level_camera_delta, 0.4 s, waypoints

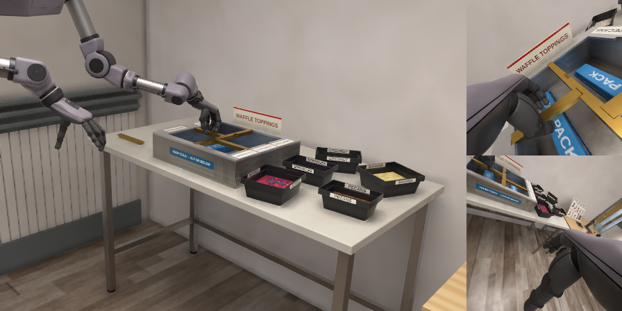R -414 413 1293, 0 100 0, 99 0 16, 96, tips 15 -12 123, 26 105 124, 5 106 125, -16 106 122, -40 102 103. L -73 515 1869, 7 100 -6, -74 2 -67, 32, tips 15 -23 124, 23 -70 125, 5 -70 125, -13 -69 121, -33 -70 109. Base. Camera 1427, 1 31 95, 100 -4 0

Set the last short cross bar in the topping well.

R500500500t500500500i500500500r500500500 L455465523500500500504t500502500i500498500m500498500r500497501l499497500
